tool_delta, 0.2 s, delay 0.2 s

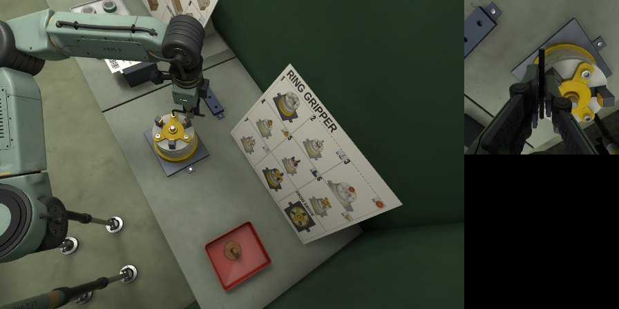R -48 604 350, 0 100 0, -16 0 -99, 5. Base. Camera 760, 10 93 35, 99 -11 0

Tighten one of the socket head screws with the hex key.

R491528500500500566495 B500500500
